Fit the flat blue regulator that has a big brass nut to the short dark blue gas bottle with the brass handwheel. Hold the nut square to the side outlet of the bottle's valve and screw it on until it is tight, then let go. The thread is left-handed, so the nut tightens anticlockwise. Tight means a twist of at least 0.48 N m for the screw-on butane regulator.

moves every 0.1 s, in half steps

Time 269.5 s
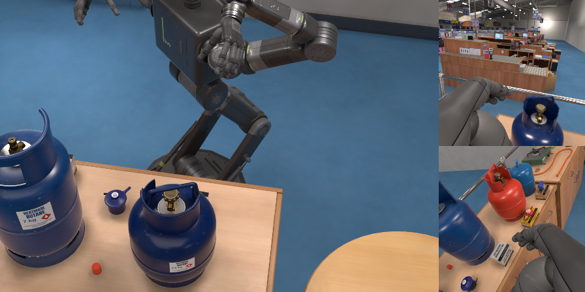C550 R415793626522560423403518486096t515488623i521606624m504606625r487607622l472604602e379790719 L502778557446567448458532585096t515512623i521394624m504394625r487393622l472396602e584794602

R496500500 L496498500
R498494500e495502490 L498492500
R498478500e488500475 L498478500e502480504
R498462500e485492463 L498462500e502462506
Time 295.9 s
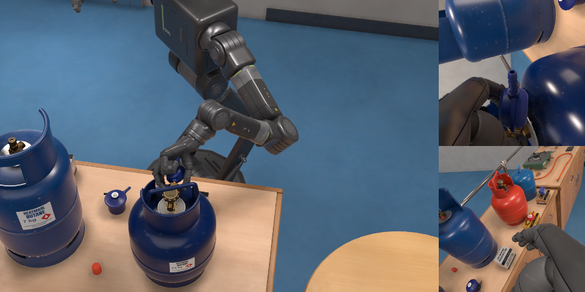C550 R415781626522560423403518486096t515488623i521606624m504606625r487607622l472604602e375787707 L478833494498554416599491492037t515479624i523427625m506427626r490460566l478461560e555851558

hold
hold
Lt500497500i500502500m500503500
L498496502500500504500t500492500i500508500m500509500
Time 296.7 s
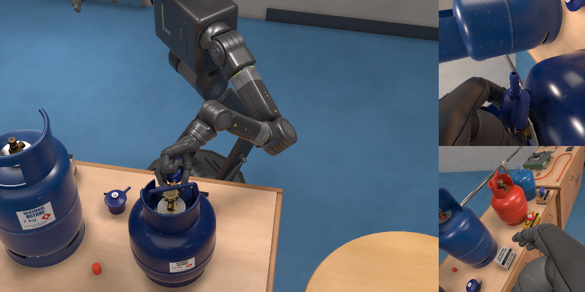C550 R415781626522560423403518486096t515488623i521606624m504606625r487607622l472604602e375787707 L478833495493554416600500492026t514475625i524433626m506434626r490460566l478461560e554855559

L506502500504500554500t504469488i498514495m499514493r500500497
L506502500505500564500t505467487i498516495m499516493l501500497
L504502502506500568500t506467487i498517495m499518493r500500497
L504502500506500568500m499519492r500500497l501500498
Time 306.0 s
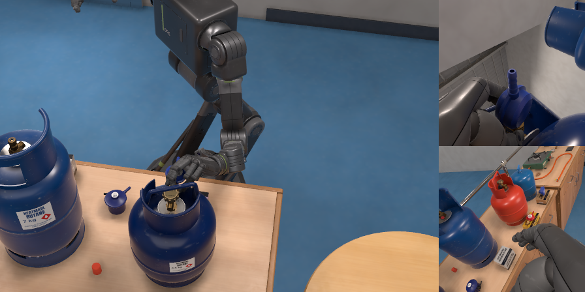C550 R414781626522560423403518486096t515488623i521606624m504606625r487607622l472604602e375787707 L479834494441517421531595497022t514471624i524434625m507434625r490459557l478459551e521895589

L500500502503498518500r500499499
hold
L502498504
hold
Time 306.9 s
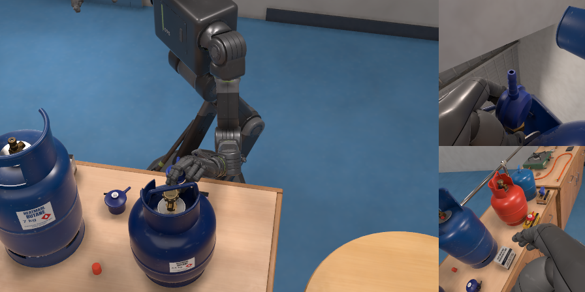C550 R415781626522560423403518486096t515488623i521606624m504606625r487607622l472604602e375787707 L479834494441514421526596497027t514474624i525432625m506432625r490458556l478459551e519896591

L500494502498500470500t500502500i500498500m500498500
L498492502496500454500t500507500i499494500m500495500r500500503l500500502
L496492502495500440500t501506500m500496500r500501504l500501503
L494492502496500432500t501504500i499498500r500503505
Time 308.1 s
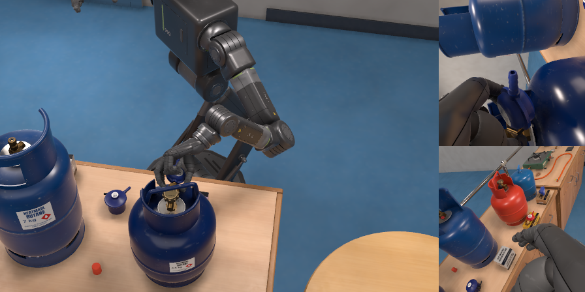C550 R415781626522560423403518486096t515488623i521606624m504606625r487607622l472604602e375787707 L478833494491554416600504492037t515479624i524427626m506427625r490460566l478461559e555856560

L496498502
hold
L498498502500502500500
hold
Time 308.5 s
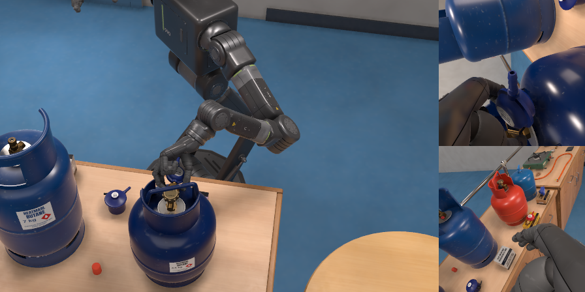C550 R415781626522560423403518486096t515488623i521606624m504606625r487607622l472604602e375787707 L478833494498554416599492492037t515479624i524427626m506428625r490460566l479461559e556849558

L498496502500500500500
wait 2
Lt500498500i500503500m500502500
L498498502500500502500t500492500i500509500m500508500
L500498502500500506500t500489500i500512500m500512500
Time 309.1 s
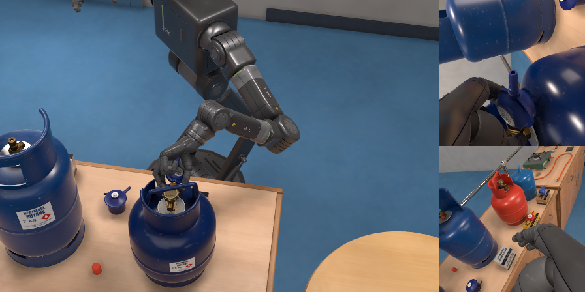C550 R415781626522560423403518486096t515488623i521606624m504606625r487607622l472604602e375787707 L478833494497554416599492492029t515476624i524432626m506432625r490460566l479461559e556849558

L500498502501500510500t500497500i500501500m500501500
L502498502502500524500t501487497i499504498m500502498r500500498l500500499
L504500502503500538500t503475491i498510496m499508495r500500497l500500497
L504500502504500554500t504468488i498515495m499513494
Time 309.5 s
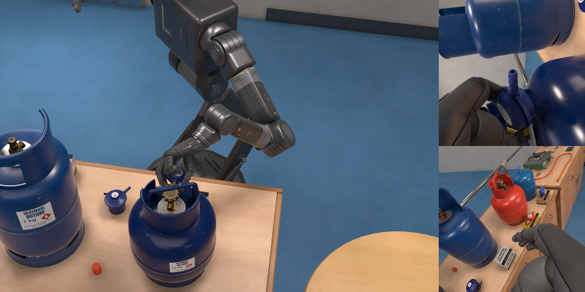C550 R415781626522560424403518486096t515488623i521606624m504606625r487607622l472604602e375787707 L478833494486554417599512492024t514472624i524433625m506433625r490460564l479460557e554858561

L504500502505500564500t504471489i498515495r500500497
L504500502506500568500t504473490i498516495m499515495r500500497l501499498
L504500502506500570500t504470488i498517494m499516494l501499498
L504500502506500568500t504477492i498513496m500512496r500500497l500499498
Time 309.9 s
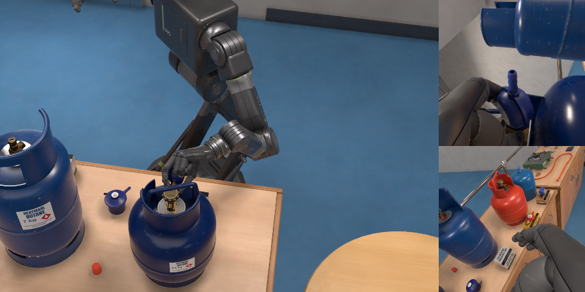C550 R415781626522560423403518486096t515488623i521606624m504606625r487607622l472604602e375787707 L478833494462546419583556493023t514472624i524435625m505434625r491460561l479460555e545878572

L504502502506500568500t504478493i498512497m500511496l500500498
L504502502504500570500r500500497l500500498
L504504502506498570500t503478493l500500498
L502504502506498570500
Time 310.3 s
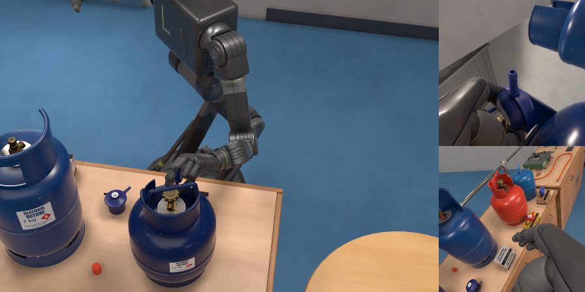C550 R415781626522560423403518486096t515488623i521606624m504606625r487607622l472604602e375787707 L479833494445526421547588496023t515472624i524434625m506434625r491460558l479459552e532891584

L502504502505500564500r499499499l500499499e408538550
L502502502503500542500
hold
Lr500499499l500499499
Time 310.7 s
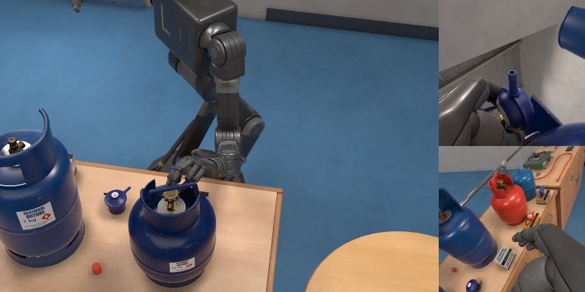C550 R414781626522560423403518486096t515488623i521606624m504606625r487607622l472604602e375787707 L479834494440513421524597498023t514472624i524434625m506434625r490459557l478459552e519896591

hold
Lt504476492i498513496r500498499
Lt502488497i499507498m500506498r500499500
L500498502500500498500t499500500i500501500m500501500r500501501l500501501
L500498502500500496500t500501500i500499500m500499500
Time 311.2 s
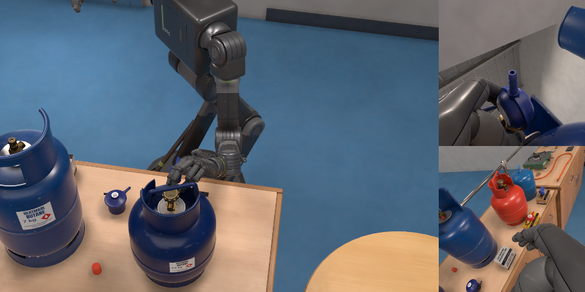C550 R415781626522560423403518486096t515488623i521606624m504606625r487607622l472604602e375787707 L479834494440514421524597498025t515473624i524434626m506434625r490458556l478458551e519896591

L500498502499500492500t500501500i500498500m500498500
L500498502499500484500t500501500i500498500m500498500
L498496502498500470500t500502500i500498500m500497500
L496492502496500454500t500506500i500495500m500494500r500500502l501501502
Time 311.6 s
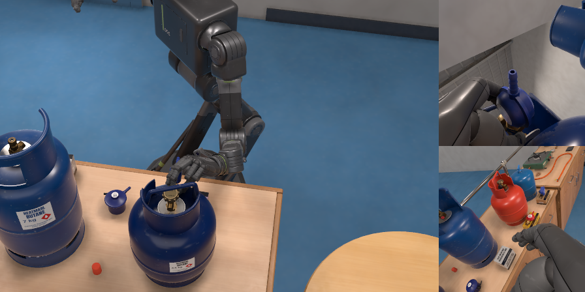C550 R415781626522560423403518486096t515488623i521606624m504606625r487607622l472604602e375787707 L479834494442519421535594497030t515475624i524431626m506431625r490459557l478459552e524895589

L496490502495500440500t500504500i499495499r500501506l501502503
L496490502494500432500m500498500l501502503
L494492502494502430500i500499500r500500503l500501505
L492492503494502430500i500501500r500500502
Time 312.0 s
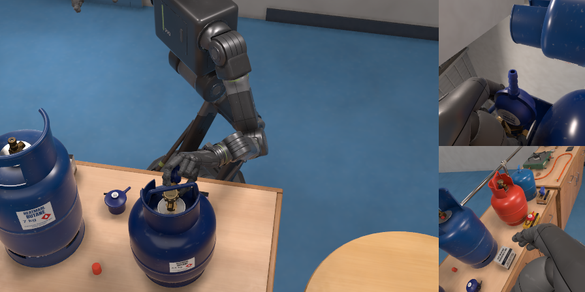C550 R415781626522560423403518486096t515488623i521606624m504606625r487607622l472604602e375787707 L479833494455539420572569494038t515479624i523426625m506427625r490460563l479461556e541885578

L492492503494500430500r500500502e557422439
L492494503494500432500i500501500l501500502
L492494503494500432500r500500502
L490496503494500432500
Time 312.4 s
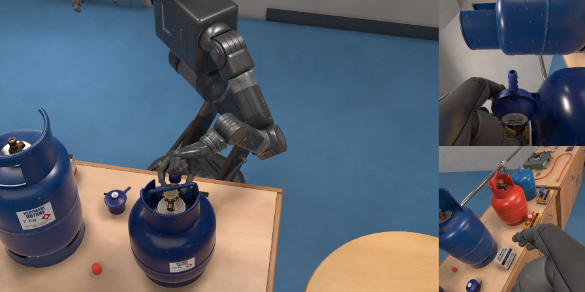C550 R415781626522560423403518486096t515488623i521606624m504606625r487607622l472604602e375787707 L478833494478552418596528492037t515479624i523427625m506427625r490460565l479461559e551867566

L490496505494500432500
L492496505495500444500
hold
L498498502499500492500
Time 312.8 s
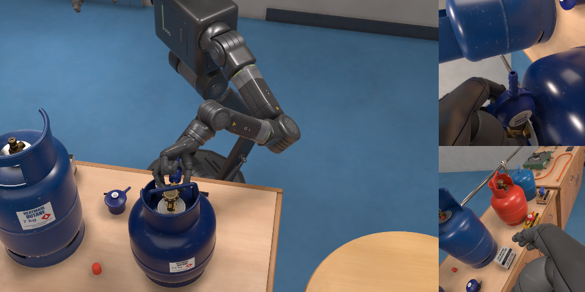C550 R415781626522560423403518486096t515488623i521606624m504606625r487607622l472604602e375787707 L478833494498554416599491492037t515479624i524427625m506428625r490460566l479461559e557849558

hold
Lm501499500
Lt500497500i500502500m500502500
Lt500492500i500508500m500508500
L498496502500502502500t500488500i500512500m500512500
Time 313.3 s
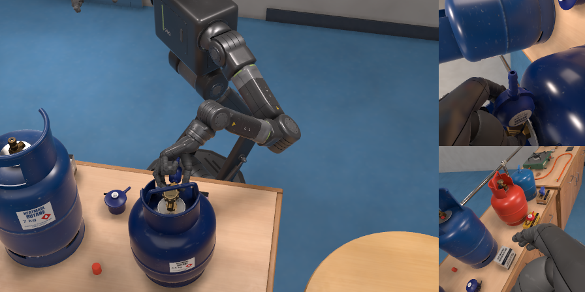C550 R415781626522560423403518486096t515488623i521606624m504606625r487607622l472604602e375787707 L478833494498554416599491492029t515475624i524432625m506432625r490460566l479461559e557849558

L498496502500500506500t501496499i500502499m500502499
L500498502501500512500t502486496i499504498m500504497r500499498l500500498
L502498502502500524500t503475491i498509496m499509495r500500497l500500497
L504500502503500538500t503471489i498513496m499511495
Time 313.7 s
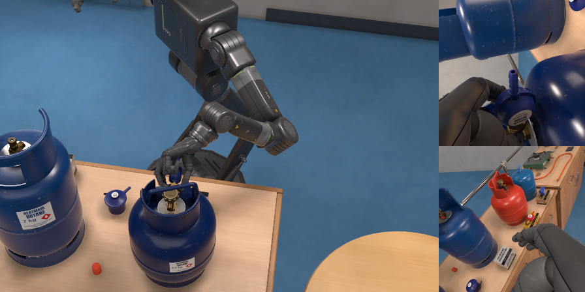C550 R415781625522560424403518486096t515488623i521606624m504606625r487607622l472604602e375787707 L478833494491555417600503492025t514472624i523432625m506433624r490460563l479461557e556853559

L504500502504500552500t504470488i498515495m499512495r500500497l501500497
L504500502505500562500m500513495r500500497
L504500502506500568500t505470488i498517495m500515494l501499498
L504500502506500570500r500500497l500500498
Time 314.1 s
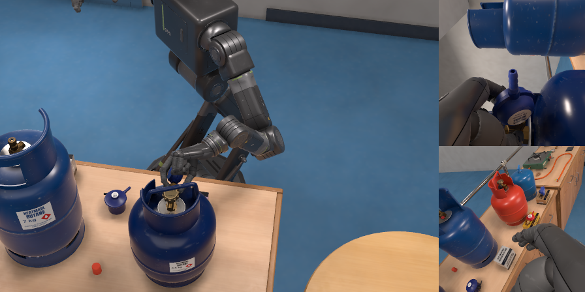C550 R415781626522560423403518486096t515488623i521606624m504606625r487607622l472604602e375787707 L479833494468549419589546492024t513471623i524432625m506433625r491460560l479460555e549873569

L504502502506500568500t506470488l500500498
L504502502506500568500
L502504502506500568500r499499498l500499498
L502504502506498570500
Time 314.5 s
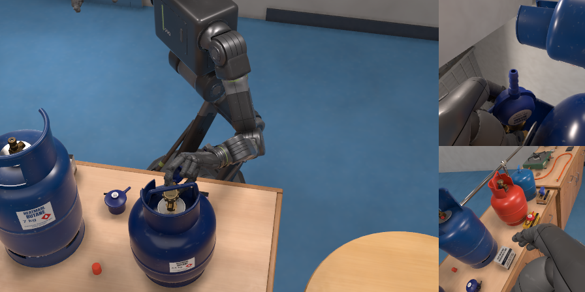C550 R415781626522560423403518486096t515488623i521606624m504606625r487607622l472604602e375787707 L479833494448532421558581495024t514472624i524432625m506433625r490460558l479460552e536888581

L502504502506498570500
L500504502505500564500r500499499l500499499e404540552
L500502502503500542500
hold
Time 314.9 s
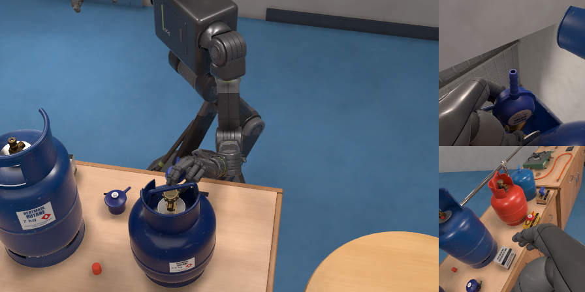C550 R415781626522560423403518486096t515488623i521606624m504606625r487607622l472604602e375787707 L479834494440514421524597498024t514472624i524432625m506433625r490459557l478459551e520896591

Lr500498499l500499499
L498498502500500500500
hold
hold
L498498502500500498500t503484496i499509498m500508498
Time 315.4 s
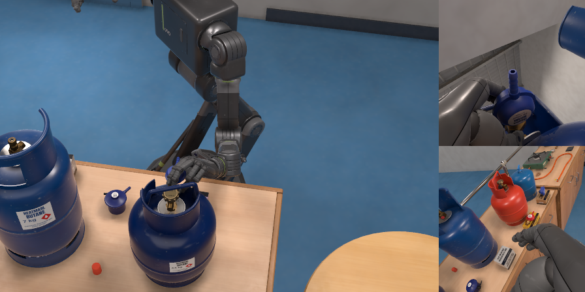C550 R415781626522560423403518486096t515488623i521606624m504606625r487607622l472604602e375787707 L479834494440513421524597498024t514472624i524432625m506433625r490457556l478458550e519896591

L498498502500500496500t501500500i500501500m500501500
L498498502500500494500t500501500i500499500m500499500
L498498502499500490500t500501500i500498500m500498500
L498496502498500476500t500501500i500498500m500497500
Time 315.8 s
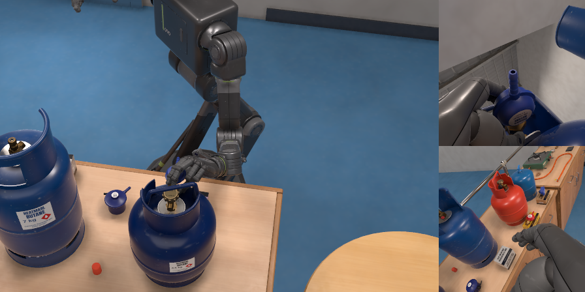C550 R415781626522560423403518486096t515488623i521606624m504606625r487607622l472604602e375787707 L479834494441515421528596498028t514474624i524430625m506432625r490457556l478458550e521896590

L496494502497500462500t500502500i500498500m500497500
L496492502496500446500t500505500i500496500m500495500r500502504l501502502
L496492502495500436500i500498500m500495500l501502505
L496490502494500432500t501503500m500497500r500502507
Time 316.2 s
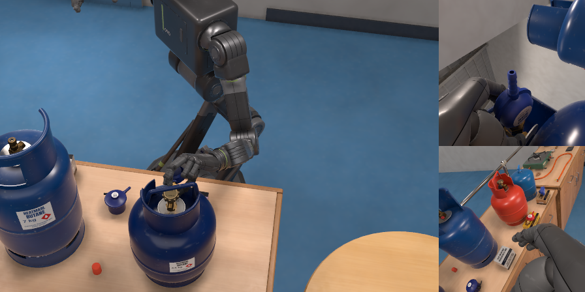C550 R415781626522560423403518486096t515488623i521606624m504606625r487607622l472604602e375787707 L478833494449532420558581495036t514478624i524427625m506427625r490459559l479460553e535889583

L494490502494500430500m500501500
L492492503494500430500r500500504l500501504
L492492503494500430500r500500502l500501504
L492494503494500432500r500500502
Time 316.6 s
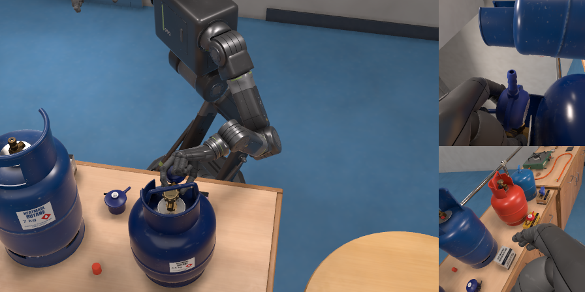C550 R415781626522560423403518486096t515488623i521606624m504606625r487607622l472604602e375787707 L478833494469549418589545493037t515479624i524427625m506427625r490459564l479461558e549874570

L492494505494500432500r500500502
L490496505494502432500
L490496503495502436500
L494496502496500456500
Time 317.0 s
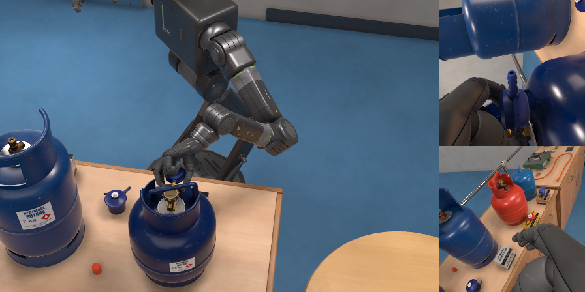C550 R415781626522560423403518486096t515488623i521606624m504606625r487607622l472604602e375787707 L478833494493554416600499491037t515479624i524427625m506428625r490459566l478461559e557852559

hold
Lm501499501
hold
hold
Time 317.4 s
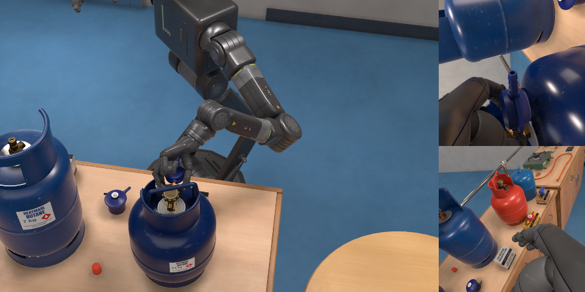C550 R415781626522560423403518486096t515488623i521606624m504606625r487607622l472604602e375787707 L478833494498554416599491492037t515479624i524427625m507427626r490459566l478461559e557848558

L498498502500500502500t500496501i500506500m500505500
L498498502500500504500t500490501i500511500m500511500
L498498502500500506500t500489500i500511500m500511500
L500496502501500510500t501493498i499503499m499504498
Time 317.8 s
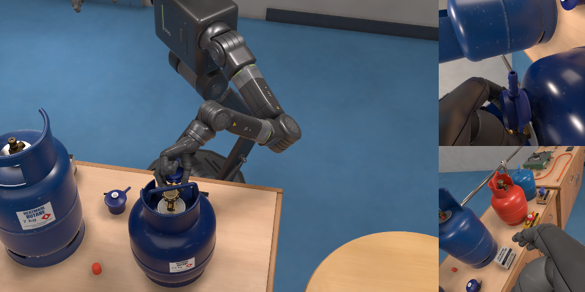C550 R415781626522560423403518486096t515488623i521606624m504606625r487607622l472604602e375787707 L478833494496554416599494492026t515475625i524434626m507433627r490459566l478461559e557849558

L502498502502500522500t502480493i498507497m499508495r500500497l501499498
L504498502503500538500t504469487i497512495m499514492
L504496502504500554500t504468487i498514495m499516493l501500497
L506496503505500564500t504468488i498516495m499518493r500500497l500500498
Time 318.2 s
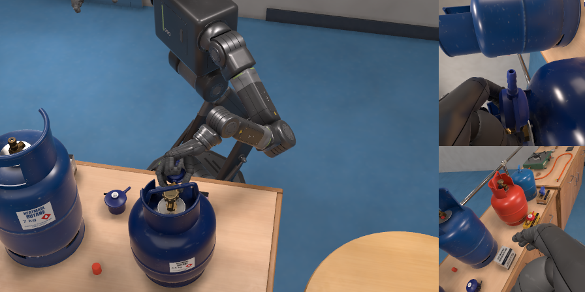C550 R415781625522560424403518486096t515488623i521606624m504606625r487607622l472604602e375787707 L478833494483554418598517491023t514472624i523435625m507433625r490459563l479460557e554862563

L506498503504500568500l500500498
L506498503504498568500r500500497l500500498
L506500503506498568500t505469487i498515495r500500497l501499498
L506500502506498570500
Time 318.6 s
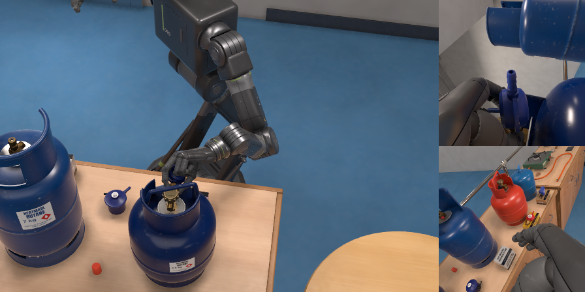C550 R414781626522560424403518486096t515488623i521606624m504606625r487607622l472604602e375787707 L478833494460543419579561493023t514472624i524435625m507433626r490460560l479460554e544881575

L506502501506500570500t505472489i498513496m498517493r500499497l500499498e423570561
L506502503506500568500t505470488i498514495l500500498
L504504504506498568500t505469488i498515495m499518492l500500498
L504504502505498564500r499499499l500499499
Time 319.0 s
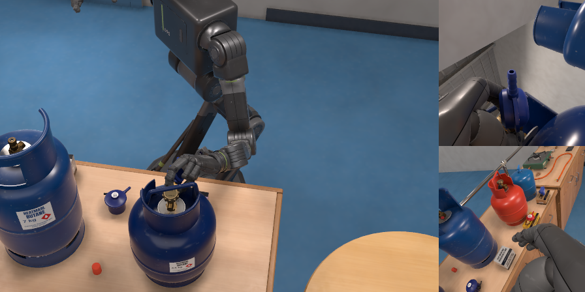C550 R414781626522560424403518486096t515488623i521606624m504606625r487607622l472604602e375787707 L478833494443523421542591496023t514472624i524435625m506433626r491459557l479460552e528893587

L504502502503498542500r499499499l500499499
L502500504
hold
hold
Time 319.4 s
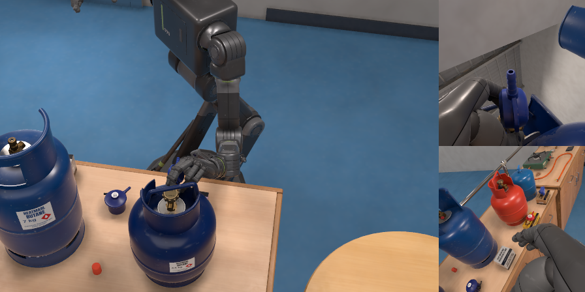C550 R414781626522560424403518486096t515488623i521606624m504606625r487607622l472604602e375787707 L478834494441513421524597498023t514472624i525435625m508433626r490458556l478459551e520896591

Lt503484496i498507498m499510497
L502498504500500496500t499500500i500501500m500501500
L502498504499500492500t500501500i500499500m500499500
L500498502499500488500t500501500i500499500m500499500
L500496502498502474500t500501499i500498499m500498499
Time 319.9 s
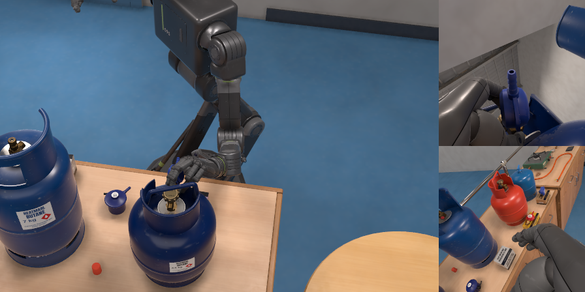C550 R414781626522560423403518486096t515488623i521606624m504606625r487607622l472604602e375787707 L479834494441514420527596498027t514474624i525433625m508431626r490458556l478459551e522896590

L498494502497502460500t500503500i500498500m500498500
L498492504496500446500t500507500i500494500m499495499r500500503l500500502
L496492504497500436500i499494500m499497499r500501504l500501503e578454449
L494492504494500430500t500503500r500503505l501502506
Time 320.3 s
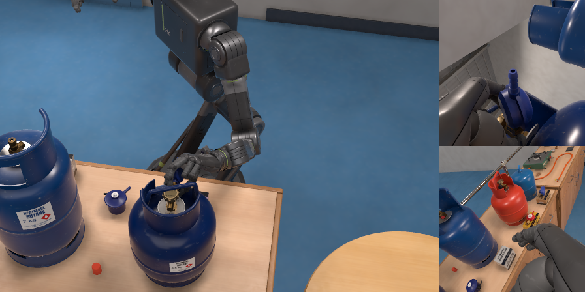C550 R415781626522560423403518486096t515488623i521606624m504606625r487607622l472604602e375787707 L479833494449531420557582495037t514479624i525428625m507427625r490458559l478459553e535889583

L492492503494500430500i499499500m499500500r500501505l501502505
L490492503494500430500i499501500r500500504l500500503
L492494503494500430500r500499503l500500502
L492494503494500432500i500501500r500500502l500500502
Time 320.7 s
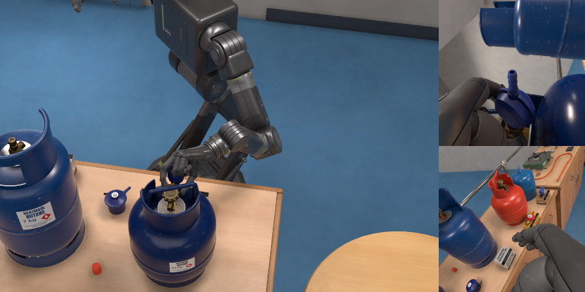C550 R415781626522560423403518486096t515488623i521606624m504606625r487607622l472604602e375787707 L478833494469548418589545492038t514480624i523427625m506427625r490459564l478460558e549874570

L492494503494500430500r500500502
L490496503494500430500
L490496503495500434500r500500501
L494496502497500458500
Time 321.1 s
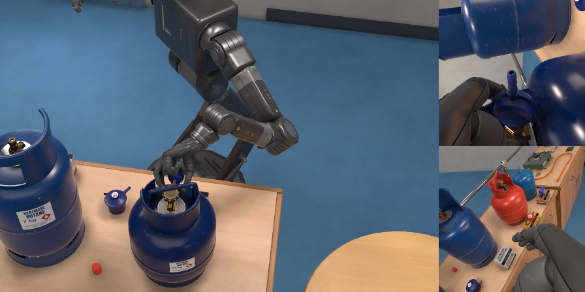C550 R415781626522560423403518486096t515488623i521606624m504606625r487607622l472604602e375787707 L478833494494554416600499492038t514480624i524427625m506428625r490460566l478461559e557852559

hold
Lt501499500
L498498502
hold
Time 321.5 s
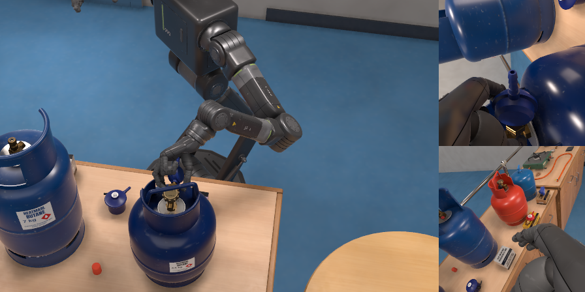C550 R415781626522560423403518486096t515488623i521606624m504606625r487607622l472604602e375787707 L478833494498554416599491492037t515479624i524427625m506428625r490460566l478461559e558848558

Lt500496500i500505500m500505500
Lt500490500i500510500m500511500
L498498502500500504500t500489500i500511500m500511500
L500498502501500508500t500499500i500501500m500500499
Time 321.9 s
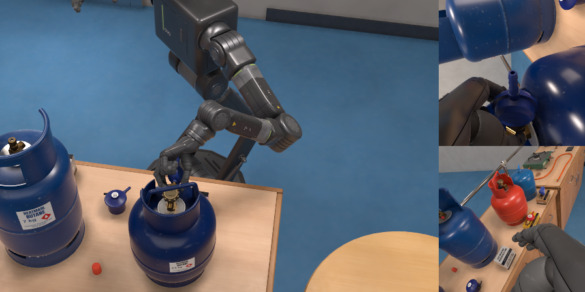C550 R415781626522560423403518486096t515488623i521606624m504606625r487607622l472604602e375787707 L478833494497554416599492491026t515474625i524433626m506435626r490460566l478461559e558848558

L502498502501500516500t501487496i499504498m500503497r500500498l501500499
L504498500502500530500t503474491i498510496m499509495r500500497l501500497
L504498502504500546500t504469488i497515495m499514494
L504498502505500560500t504471489r500500497
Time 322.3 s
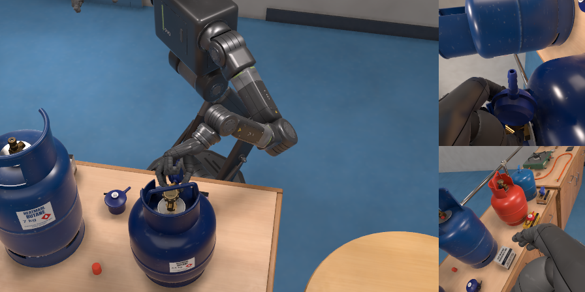C550 R415781625522560424403518486096t515488623i521606624m504606625r487607622l472604602e375787707 L478833494486554417599512491023t514472624i524433625m506434624r490460563l479461557e555859562

L504498502505500566500t505470488i497517494m500516494r500500497l501500498
L504500502506498568500l501500498
L504500502506498568500r500500497l500500498
L506502502506500570500t505469488i498517495m499514495l500500498
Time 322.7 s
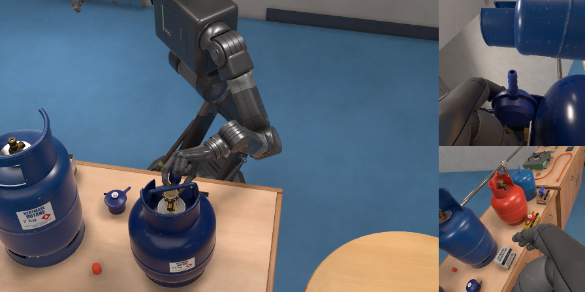C550 R415781626522560423403518486096t515488623i521606624m504606625r487607622l472604602e375787707 L478833494462545419583556493023t514472624i523434625m506435624r490460560l479460555e546878573

L506504502506500570500
L504504502506498570500r500499497l500499498e419568561
L504504502506498568500
L502504502506500570500
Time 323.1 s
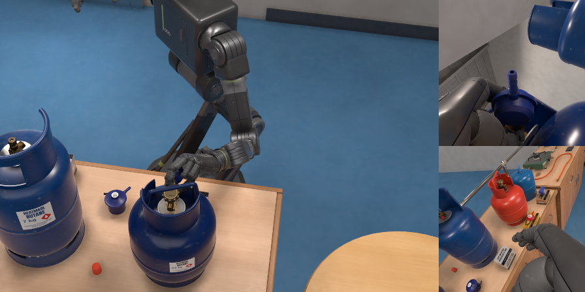C550 R415781626522560423403518486096t515488623i521606624m504606625r487607622l472604602e375787707 L478833494445526421547588496022t514472624i524434625m505435625r490459557l479460552e531892585

L502504502504500554500m500515494r500499499l500499499
L500502502504498528500
L500500502503498508500
Lr499499499l500499499
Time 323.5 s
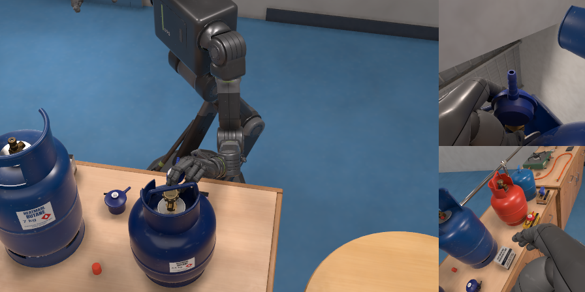C550 R414781626522560423403518486096t515488623i521606624m504606625r487607622l472604602e375787707 L479833494441513421524597498022t514472624i524434625m506435625r490458557l478459551e521896591

hold
Lt504476492i498512496m500511496
L500498502500500498500t501492498i499504499m500504499r501500500l500501500
L500498502500500496500t500501500i500499500m500499500r501501501l500501501
L500498502500500494500t500501500i500499500m500499500
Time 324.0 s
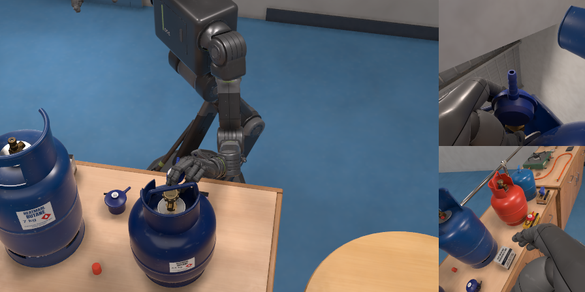C550 R415781626522560423403518486096t515488623i521606624m504606625r487607622l472604602e375787707 L479833494441513421525597498025t515473624i524433625m506434625r491458556l478459551e521896591

L500498502499500490500t500501500i500499500m500498500
L500496502498500476500t500502500i500498500m500498500
L498494502497500462500t500507500i500495500m500495500r500500501l501500501
L496492502498500446500t500507500i499495500m500494500r500502503l501502503
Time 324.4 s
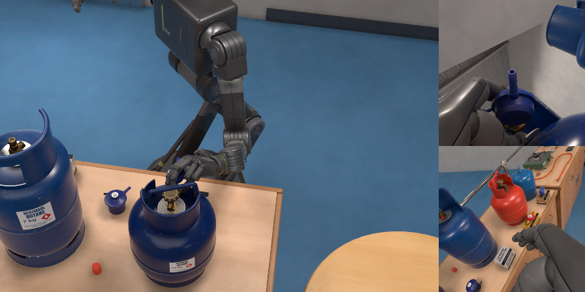C550 R415781626522560423403518486096t515488623i521606624m504606625r487607622l472604602e375787707 L479834494443521420539592496031t515476624i524430625m506431625r491459557l478459552e528894587

L494492502497500436500t500504500i499497500m500497500r499501506l501501503e578450447
L496490502494500432500r499501504l501502503e573440442
L494492502494500432500t500499500r500501503l500501505e567432440
L492492503494502432500m501500500r500500502e563422439
